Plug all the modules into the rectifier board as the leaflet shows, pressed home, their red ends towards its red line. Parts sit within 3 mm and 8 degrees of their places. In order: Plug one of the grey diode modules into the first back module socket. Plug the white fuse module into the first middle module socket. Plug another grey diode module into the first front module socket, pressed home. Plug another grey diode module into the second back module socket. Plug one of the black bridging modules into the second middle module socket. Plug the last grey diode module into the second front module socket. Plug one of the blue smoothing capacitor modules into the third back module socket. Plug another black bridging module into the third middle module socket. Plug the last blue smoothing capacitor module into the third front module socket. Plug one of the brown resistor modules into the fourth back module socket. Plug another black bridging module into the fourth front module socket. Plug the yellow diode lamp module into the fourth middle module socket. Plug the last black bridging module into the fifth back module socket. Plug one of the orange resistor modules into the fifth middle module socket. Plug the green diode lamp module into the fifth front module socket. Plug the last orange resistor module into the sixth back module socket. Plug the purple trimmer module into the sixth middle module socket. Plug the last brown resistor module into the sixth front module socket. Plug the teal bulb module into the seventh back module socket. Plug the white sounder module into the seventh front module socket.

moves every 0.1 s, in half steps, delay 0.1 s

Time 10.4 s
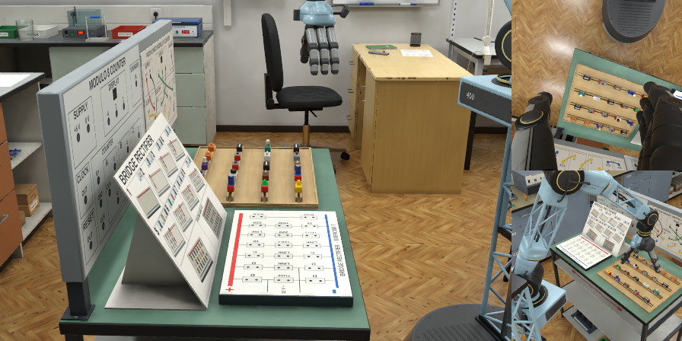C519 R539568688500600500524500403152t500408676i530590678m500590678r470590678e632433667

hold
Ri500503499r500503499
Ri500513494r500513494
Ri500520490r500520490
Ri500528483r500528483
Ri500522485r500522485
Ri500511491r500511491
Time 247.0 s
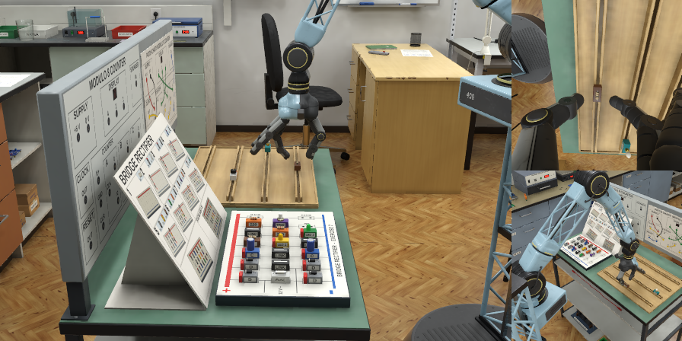C519 R526628656500600500400500504045t500465676i530625656m500533678r470625657e584459647

hold
R500514500t500502500m500498500
R498528502t500505500m500495500
R498532502t500509500m500491500
R500526500t500511500m500489500
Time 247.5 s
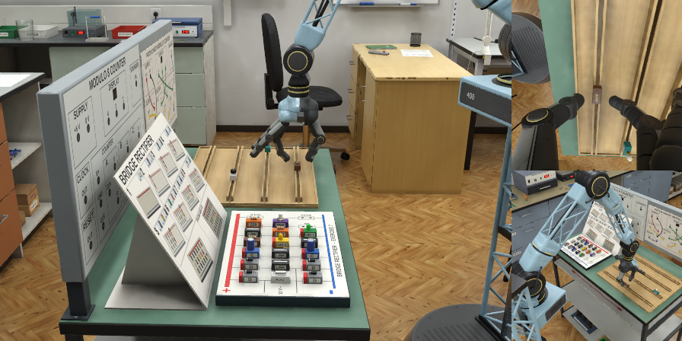C519 R526632656500600500400500504039t500468676i530625656m500530678r470625657e581462647

R502514498500498502500t500512500m500488500
Rt500511500m500489500
Rt500509497i500497503m500486495r500498501
Rt500502499i500500501m500497499r500499500
R500500500t500514494i500496504m500478490r500498502
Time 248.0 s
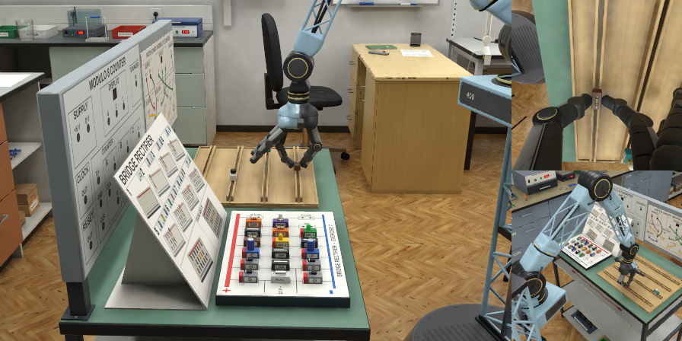C519 R526634656500600500400500503014t500480676i530624657m500517678r470623658e580463648

Rt500526488i500495505m500462479r500494505
Rt500536480i500491507m500449465r500492506
Ri500490508m500449465r500492506
R500498500t500534481i500492506m500450466r500492506
R500482500t500533482i500496503r500492505
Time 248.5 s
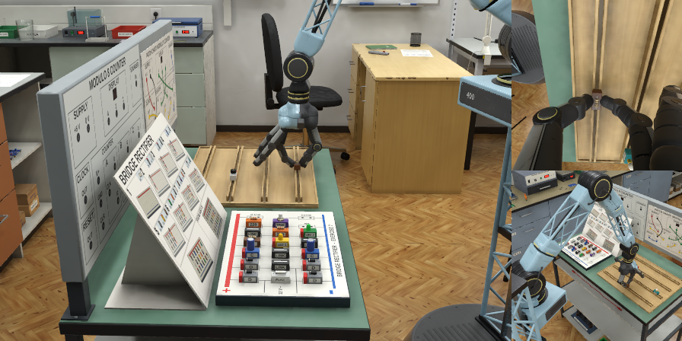C519 R526634656500600500400500503010t500482675i530612668m500516677r470615664e580463648

R499464496500502500500r500492505
R501448470500508500500i500499500r500492505
R501444441500514500500i500499500r500492505
R501456419500524500500r500492505
R502474411500534498500i500495503r500492504
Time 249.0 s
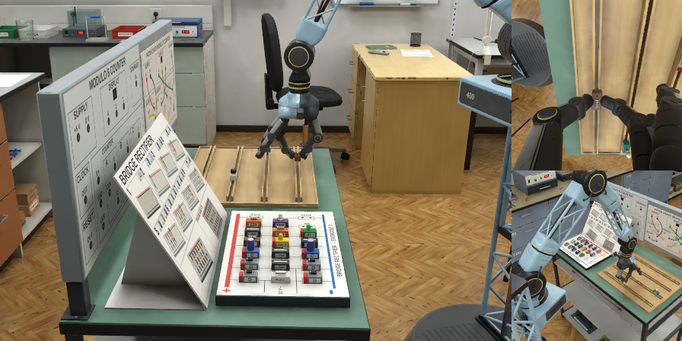C519 R526623648499600500401499511010t500482675i530607670m500516677r470603673e587455639

R502488413500538498500i500493504
R499492416500538500500
R502496423500538500500i500496502r500497501
R501500427500538500500i500497501
R500502431500538500500
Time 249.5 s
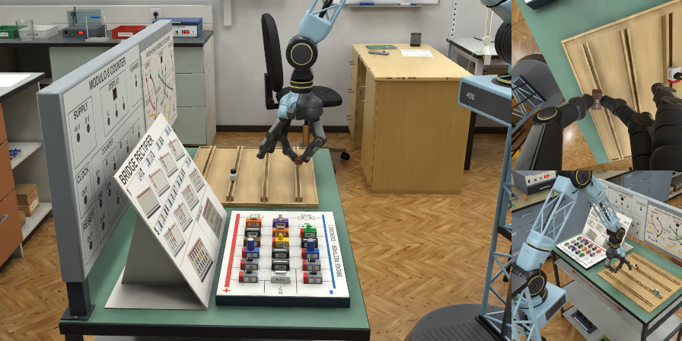C519 R527621626500600500410500544010t500482675i530600674m500516677r470595676e589455621

R500500431500538500500t500532482i500497501
R500498431500538500500i500496502
R500500433500536500500
R500500433500536500500
R502500435500538502500
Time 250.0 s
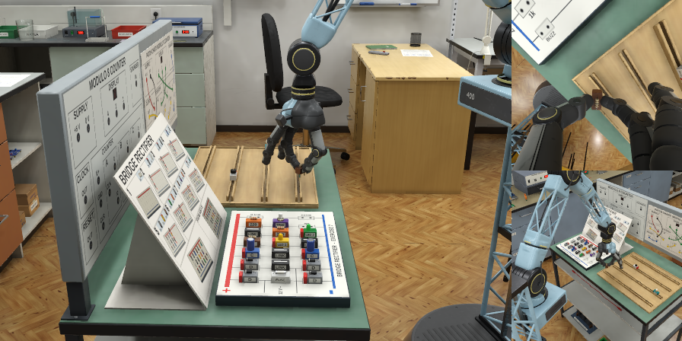C519 R527621608500600500431500572010t500482674i530595676m500516677r470594676e591456605

R502500433500538502500
R500500431500538500500
R500500431500538500500
R500500431500538500500
R501500427500538502500
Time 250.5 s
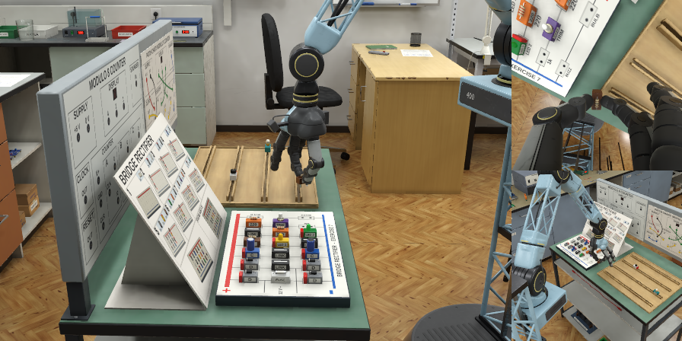C519 R527621590500600500460500592010t500482674i530595677m500516677r470594676e595459590

R499502425500538502500
R502506419500538500500
R501508415500536500500
R500518411500532502500
R501528415500526502500
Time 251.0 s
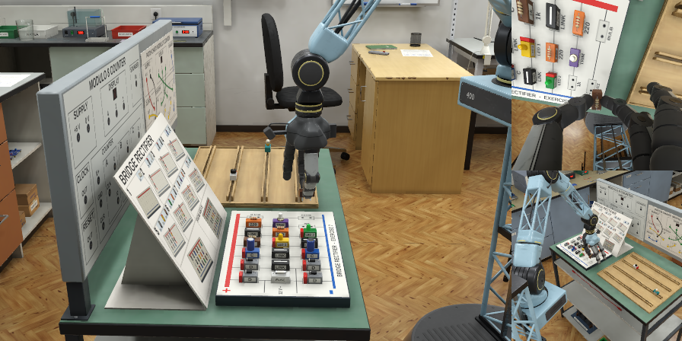C519 R527622569500600500493500600010t500482674i530595677m500516677r470594676e601465573

R500536443500516500500
R500538476
R499524496
R500508500
hold
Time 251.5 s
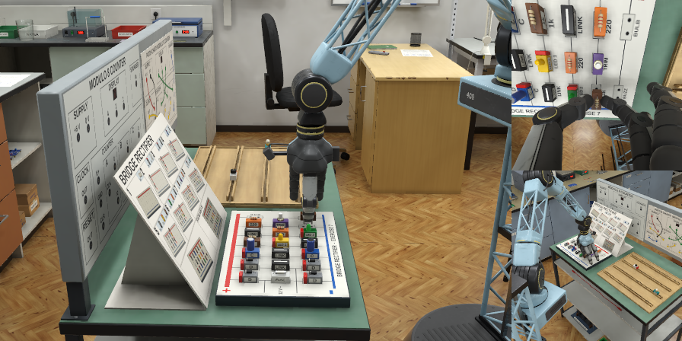C519 R527630559500600500503500600010t500482674i530595677m500516677r470594676e600471566

hold
R500502502
R500506502502500500500
R500512502
R500518500
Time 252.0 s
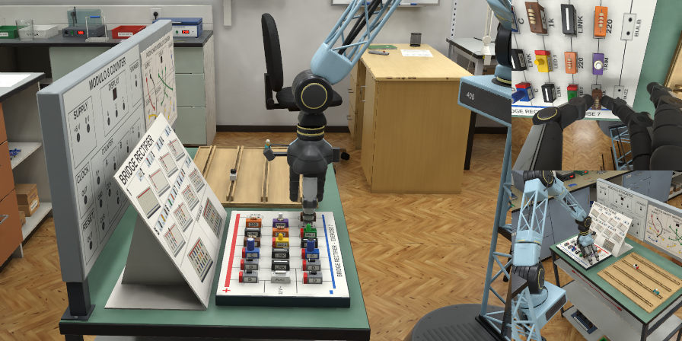C519 R527631559499600501503499600010t500482674i530595677m500516677r470594676e599472566

R500524500
R502530500t500533482m500449464
R502536500
R502540500t500533481m500448464
R502540502
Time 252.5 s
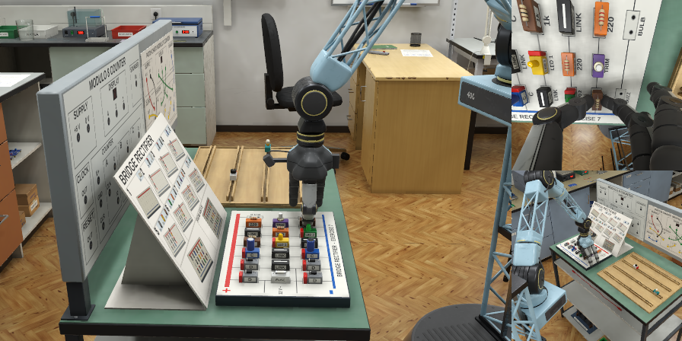C519 R527635559499600501503499600010t500483674i530595677m500516677r470594676e597474565

R504530503
R504514503
R504500503
R504498501
hold
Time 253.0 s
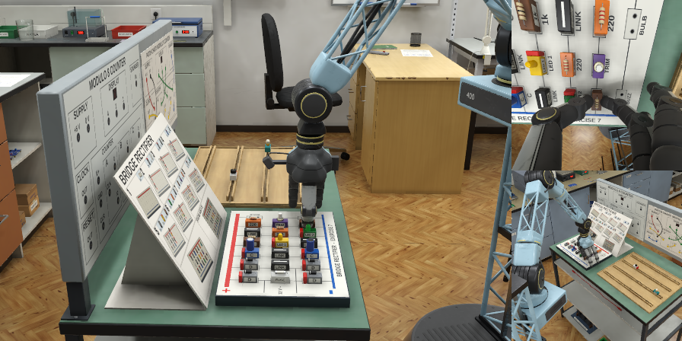C519 R527635559499600501503499600010t500482674i530595677m500516676r470594676e598474565

hold
R504498503t500518492m500471486
R504496503t500500499m500499500
Rt500499500m500500501
R504494503m500501500
R504480503t500501499
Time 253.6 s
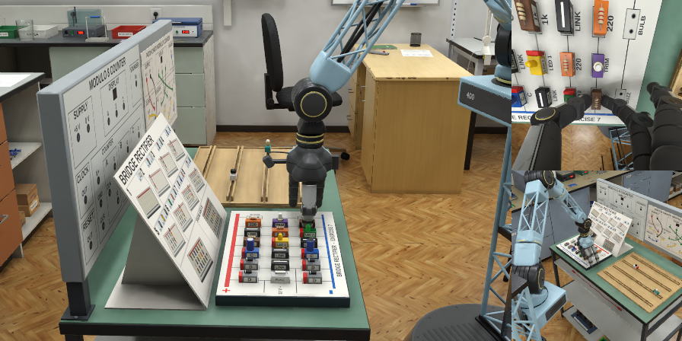C519 R527634559499600501503499600015t500479674i530595677m500517678r470594676e598474565

R501464508t500500499m500500499
R494450531500498500500t500496500i500502499m500505500r500502499
R489446561500492500500t500490501i500516491m500511500r500515492
R486456589500484498500t500486502i500517491m500514501r500520489
R485472605500474498500i500516490m500511501r500520488
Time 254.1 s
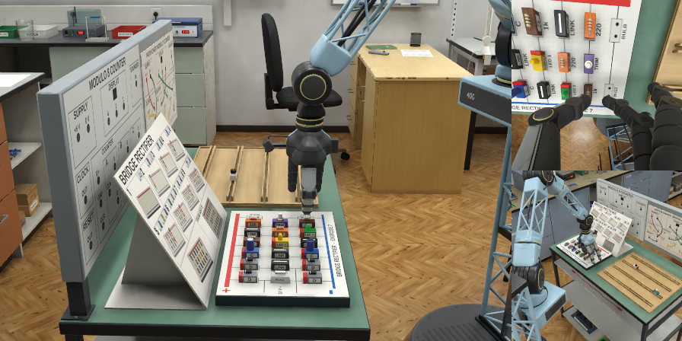C519 R526623568499600501499499600026t500474674i530603672m500524677r470602672e600465574

R482488609498468500500i500515489m500507501r500516489
R482494611498466500500i500512491r500511491
R482498611500464498500t500498500i500509492r500507494
R484500609500462498500i500505496
R485500603500462500500
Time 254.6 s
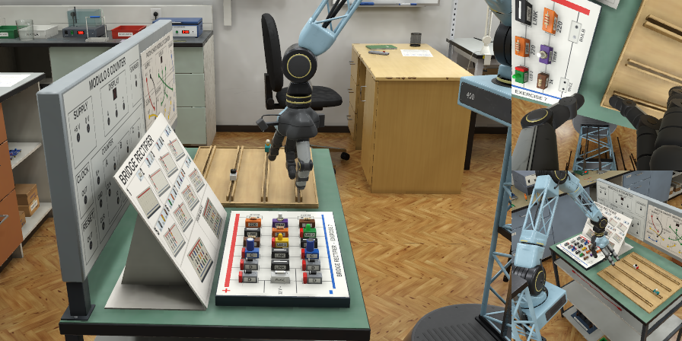C519 R521621596500600500469500595044t500465676i530622659m500533678r470623658e591460595

R486498601500462500500
R484500599500462500500
R483502596500462500500
R484500597500464500500
R487498595500464500500
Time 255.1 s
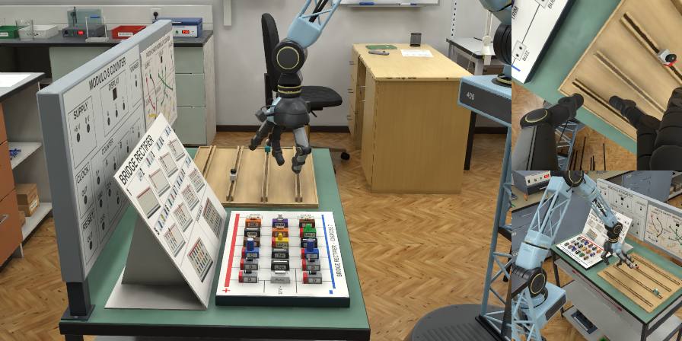C519 R517621623499600500438500579045t500465676i530624657m500533678r470624657e585459615

R487500593500462500500
R485500595500462500500
R484500597500464500500
R484500599500464500500
R486500601500462498500
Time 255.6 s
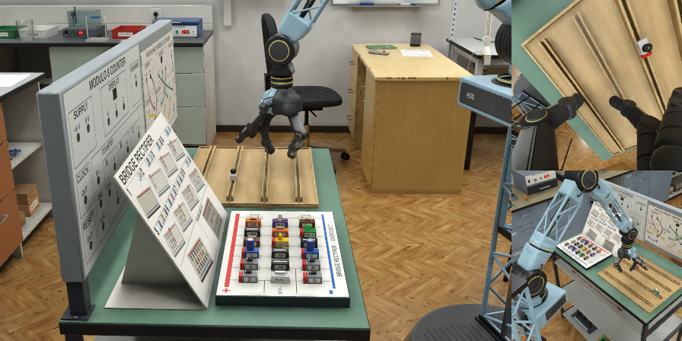C519 R513621648499600500415500553045t500465676i530624657m500533678r470624657e582460635

R483500603500462500500
R483500607500464500500
R484500609500464500500
R484504611500466500500
R482506611500468500500
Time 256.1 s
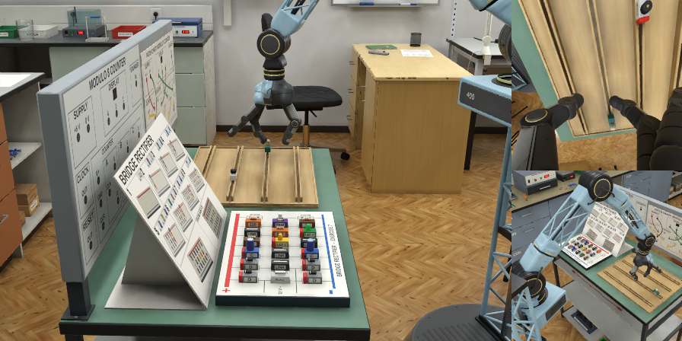C519 R509621675500600500402500521045t500465676i530624657m500533678r470624657e580465656

R483512605500474500500
R485518593502482502500
R491528559502492502500
R497532528
R499522506500500500500
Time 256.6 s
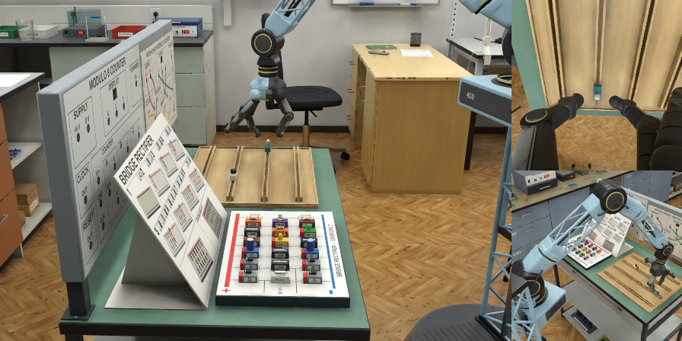C519 R505626698500600500400500504045t500465676i530624657m500533678r470624657e578473669

hold
hold
hold
hold
hold
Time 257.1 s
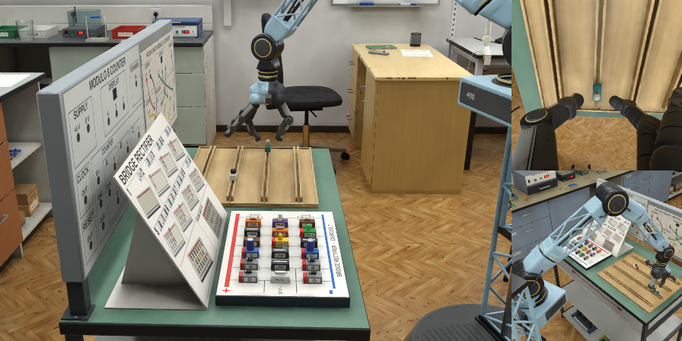C519 R505628698500600500400500504045t500465676i530624657m500533678r470624657e577473669

R498514500t500503500m500496500
R498530498t500506500m500493500
R498536498t500510500m500490500
R500528498t500511500m500489500
R500514500t500511500m500488500
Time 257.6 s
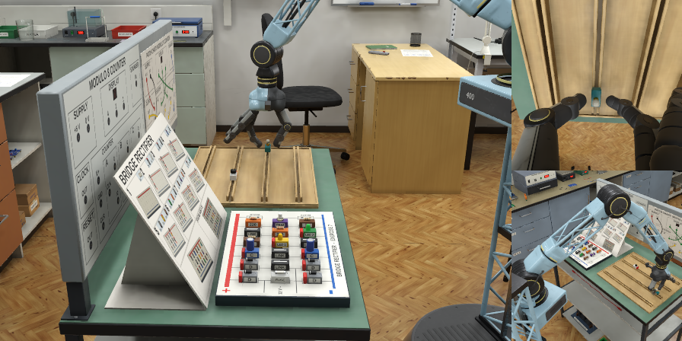C519 R505634698500600500400500504027t500473676i530624657m500523678r470624657e575477670

Rt500511500m500495500
Rt500504500m500495500
Rt500499500m500498499
Rt500512495i500498501m500476490r500497503
Rt500526487i500495504m500459476r500493506
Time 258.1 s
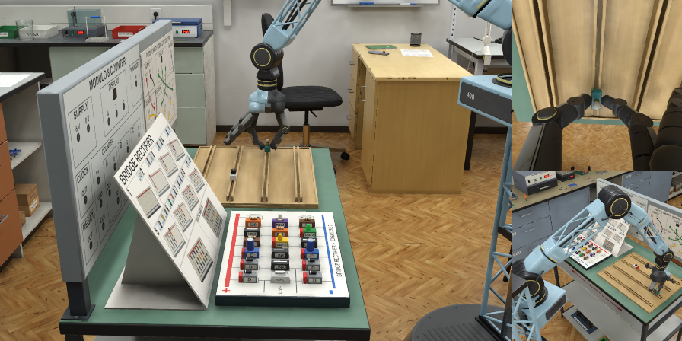C519 R505634698500600500400500504013t500479676i530623658m500516678r470624658e574478670

Rt500535481i500492507m500451467
Rt500533482i500493506m500453468r500492506
R500496500t500533482i500494504m500452468r500492506
R500480498i500495504m500452467r500492506
R501462492t500533482i500497502m500451466r500492505
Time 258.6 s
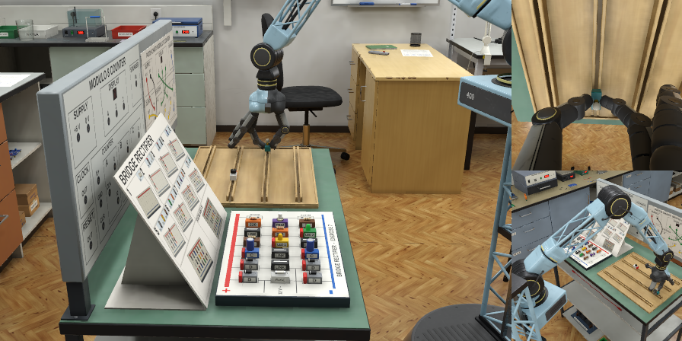C519 R505633698500600500400500504010t500481675i530608670m500515677r470612667e575477670

R498446467502504500500m500450466r500492505
R495444436500512500500t500534482r500493504
R491456405500522500500i500498501r500493504
R494474389500530498500
R492486387500536498500t500533482i500497502r500495502
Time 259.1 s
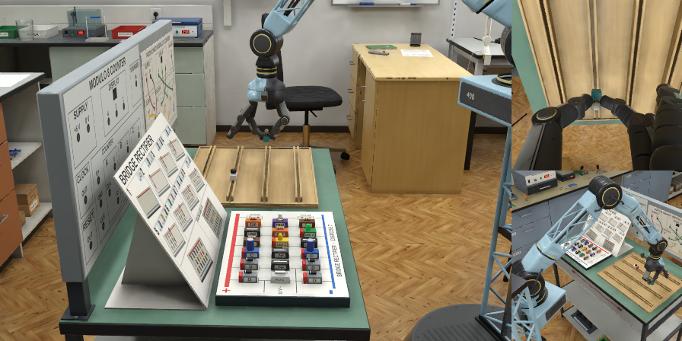C519 R503621680500600500402500519010t500481675i530607671m500515677r470601674e578467656

R494494389500540498500i500497502
R492498397500540500500m500451466r500496501
R494500401500538500500i500499500r500496502
R493500403498538500500
R494500408498540500500i500499500m500450466
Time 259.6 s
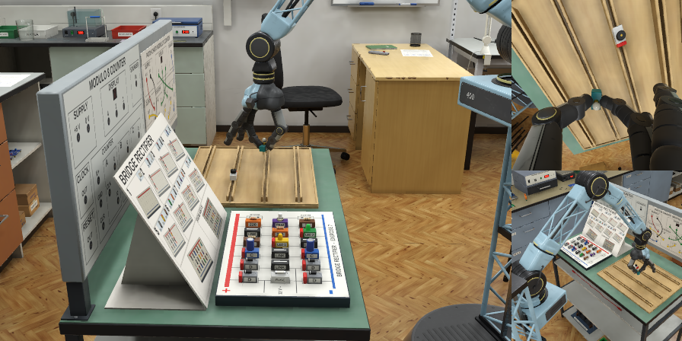C519 R502621653500600500415500552010t500481675i530604673m500515677r470595676e577466635

R494500409500540500500i500496502
R494500409500540500500
R492500409500538500500i500495502
R494500411500538500500
R494500409500538500500i500497501
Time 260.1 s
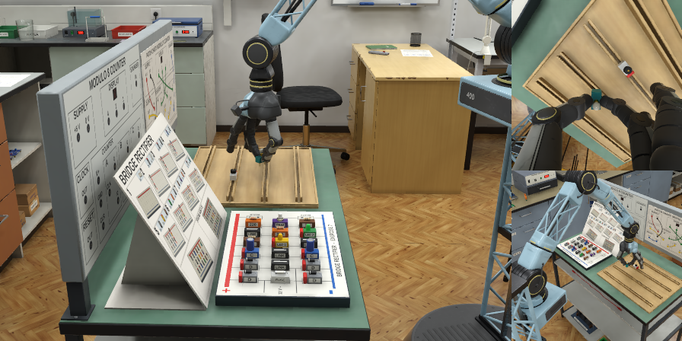C519 R500621629501600500439501579010t500481675i530598675m500515677r470594677e577467617

R494500408498540500500i500497501
R494500408500540500500
R493500405500538502500
R494500399500538502500
R494500397500540500500
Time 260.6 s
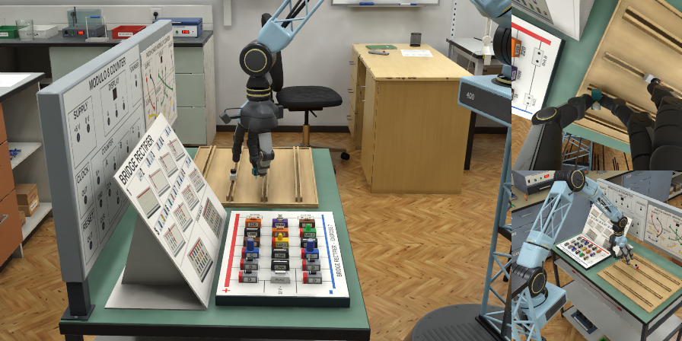C519 R499621604500600499471501596010t500481675i530595676m500515677r470594677e580470598

R493504393500540500500
R492510389500536502500
R494520389498530502500
R495530404500522500500
R495538438500512500500
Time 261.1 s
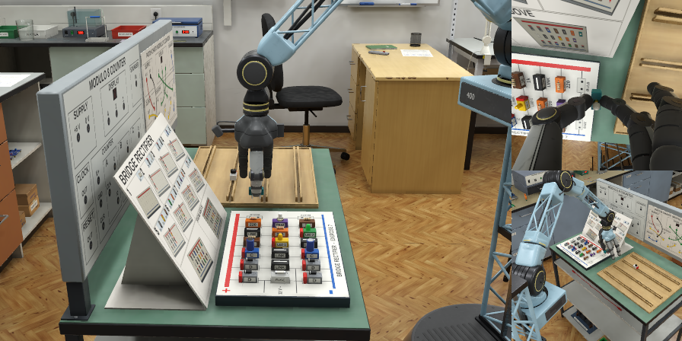C519 R497625576500600499501501600010t500481675i530595676m500515677r470594677e583478580

R497538471
R499524496
hold
R500500500
hold
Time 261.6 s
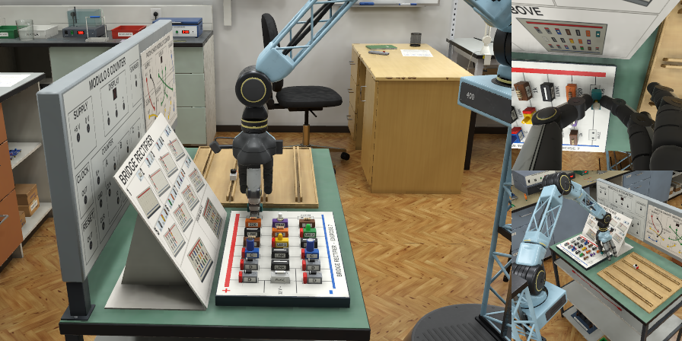C519 R497630572500600499502501600010t500481675i530595676m500515677r470594677e581482577

hold
R500500500
R498504500
R498510500
R498518500
R500524500
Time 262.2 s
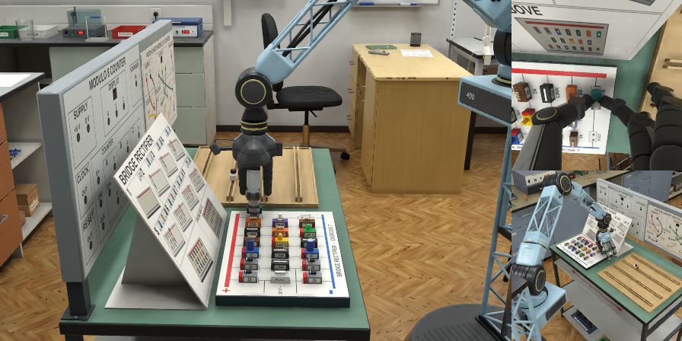C519 R496632572499600499502501600010t500481674i530595676m500515677r470594677e581484577

R502532500
R502538500
R504540501t500534481m500449464
R502536500
R502532500
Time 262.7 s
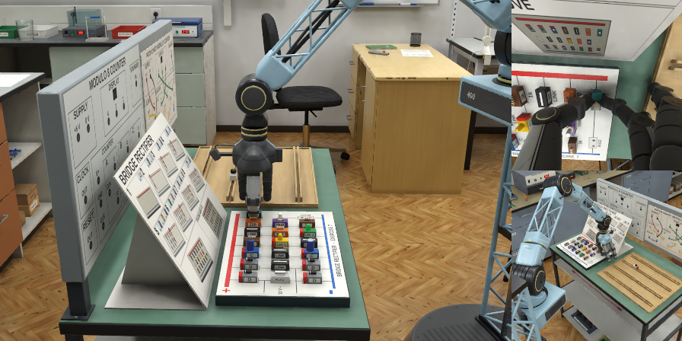C519 R496635572499600498502502600010t500482674i530595676m500515676r470594677e579486576

R502516502
R504502503
R504500503
R504500503
hold
hold
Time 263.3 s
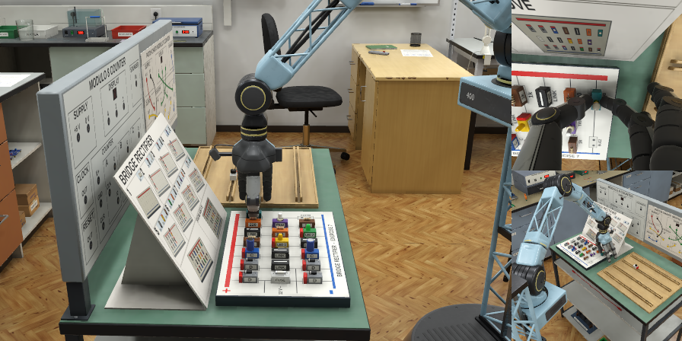C519 R496634572499600499502501600010t500481674i530595676m500515676r470594677e580485576

Rt500518492m500471486
R502498502t500501500m500499500
R503498505t500499500m500500501
R503494505m500500499
R501480504t500500499m500500499
R499458504m500501499
R498430514500498500500t500497499i500502499m500505500r500502499
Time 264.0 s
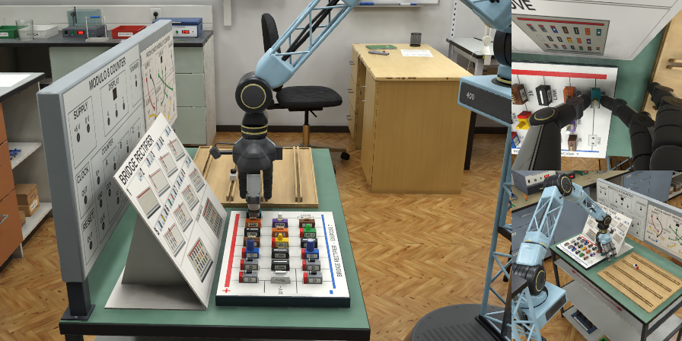C519 R496632573499600499502501600014t500478674i530595676m500516676r470594677e581482577

R493416527500494500500t500490501i500514492m500511501r500516491
R489424547500480500500t500486501i500517491m500514501r500523487
R485446560500468498500i500521487m500512501r500522486
R485472562500460498500t500493501i500516489r500514489
R485488558500460498500i500512491r500505495
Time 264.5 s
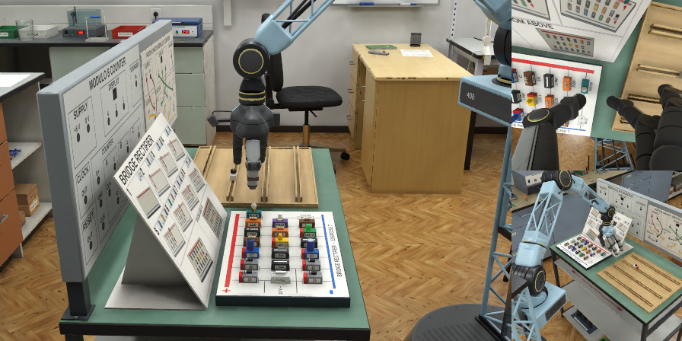C519 R494614583500600499486501599041t500466675i530615665m500531678r470617663e583472587

R486496554500460500500r500503497
R486498552500460500500i500503497m500501500
R487500550500462500500i500501499r500505496
R487500548500462500500
R487500547500460500500r500505496
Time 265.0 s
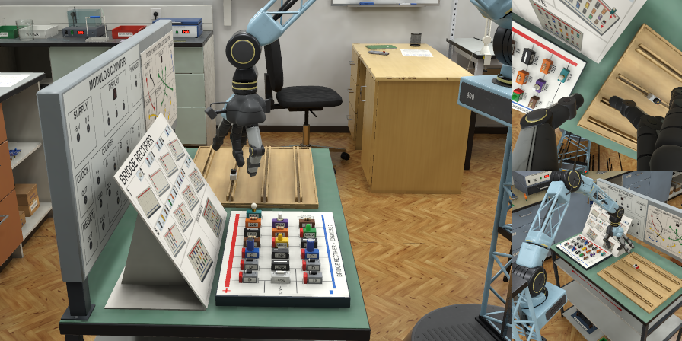C519 R490613597500600499451501587045t500464676i530624657m500533678r470617664e579471599

R489500547500460500500r500505496
R489500547502462500500r500505496
R487500547502462500500r500504496
R487500547500460500500r500503497
R489500549500460500500
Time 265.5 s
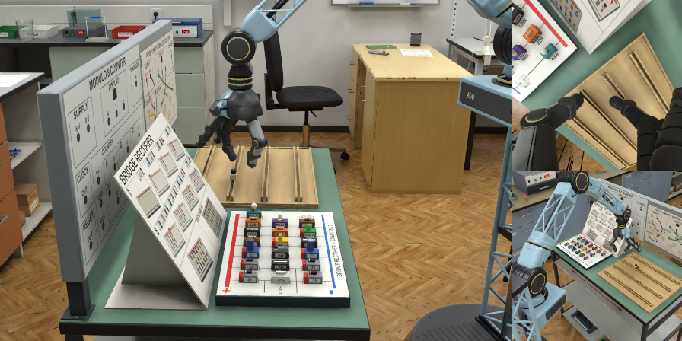C519 R487613609500600500423500564045t500464676i530625657m500533678r470623658e576471610

R489500551500462500500
R489500549500462500500
R487502550500462500500
R486502554500460500500
R486506556500460500500
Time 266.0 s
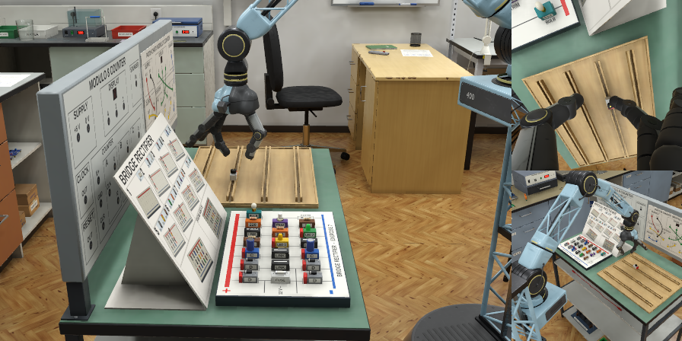C519 R484614622500600500405500532045t500464676i530625657m500533678r470624657e573472622

R485516560500462500500
R485538560500470500500
R486556554500478500500
R492560533500488500500
R498548514
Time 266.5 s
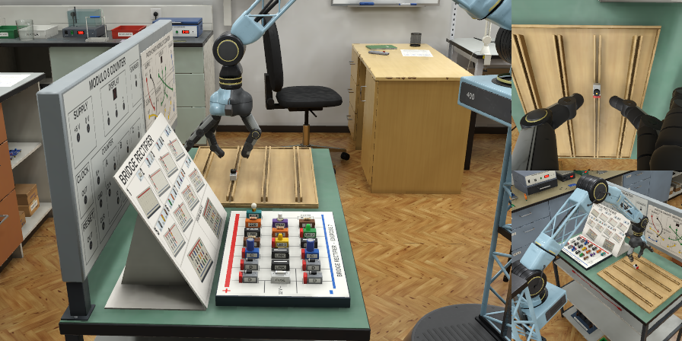C519 R480622637501600500400501505045t500464676i530625657m500533678r470624657e567480632

R502526500500500502500
hold
R500500500
hold
R500502498t500501500m500499500
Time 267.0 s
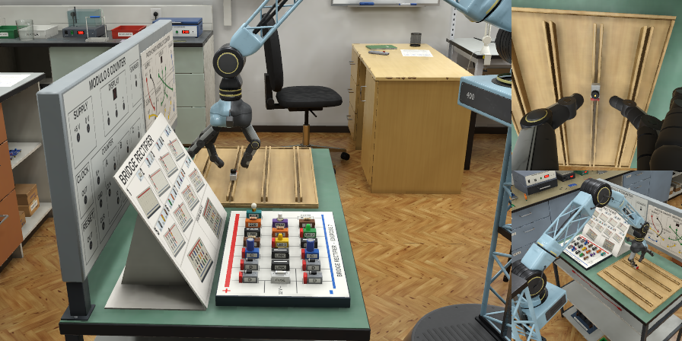C519 R480627638500600500400500504045t500464676i530625657m500533678r470624657e566481633

R503514496t500505500m500496500
R505528497500502500500t500508500m500492500
R503534496t500511500m500490500
R500528498t500512500m500489500
R500516500t500512500m500489500
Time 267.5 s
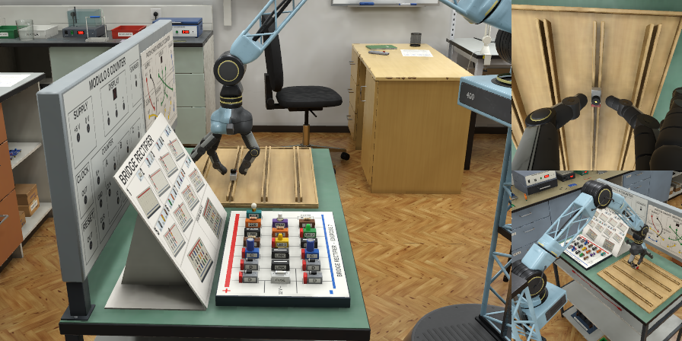C519 R480633637500600500400500505025t500475676i530625657m500523678r470624657e564485632

R502506500t500504499i500499501m500495499r500499501
Rt500515494i500496504m500477490r500495504
Rt500527486i500493506m500459476r500493506
Rt500536480i500492507m500450466r500492506
Ri500491507r500492506
